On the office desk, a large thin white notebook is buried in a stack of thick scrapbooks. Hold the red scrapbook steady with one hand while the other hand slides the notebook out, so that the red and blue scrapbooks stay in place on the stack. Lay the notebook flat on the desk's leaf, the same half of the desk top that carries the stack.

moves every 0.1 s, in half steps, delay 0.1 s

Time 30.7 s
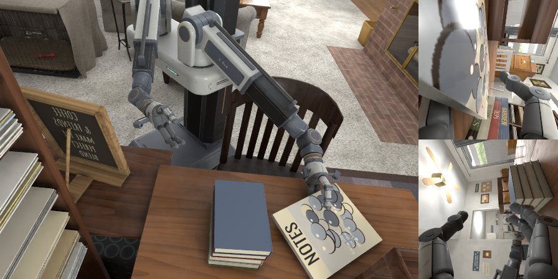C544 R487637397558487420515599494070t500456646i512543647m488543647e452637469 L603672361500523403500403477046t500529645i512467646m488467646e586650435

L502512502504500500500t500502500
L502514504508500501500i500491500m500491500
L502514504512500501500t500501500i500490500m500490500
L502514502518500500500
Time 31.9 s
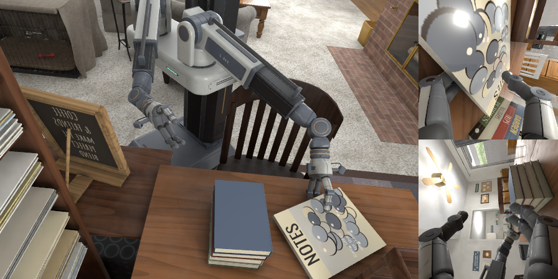C544 R487637397558487420515599494070t500456646i512543647m488543647e452637469 L603675366500562422500422438054t500532645i512461646m488461646e586631429

L501504564520498500500m500494501
L501494572512500499500i500494501m500495501
L501468566i500497501m500497501
L503444553i500504500m500504500
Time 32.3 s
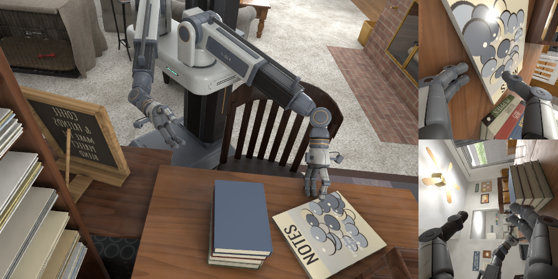C544 R487637397558487420515599494070t500456646i512543647m488543647e452637469 L603674380501571429500429429058t500532645i512456647m488457647e584625439

L502438538i500510500m500510500
L501446530i500512500m500512500
L500460520
L501472512
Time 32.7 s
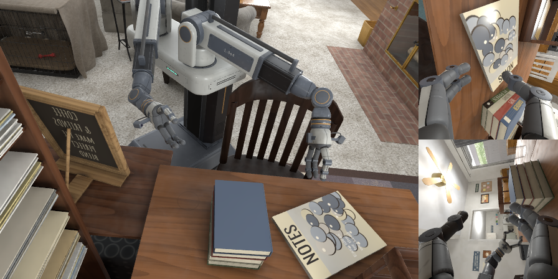C544 R487637397558487420515599494070t500456646i512543647m488543647e452637469 L603661388501571430500430429050t500532645i512465647m488466647e583615445

L504486504
L502498502
hold
hold
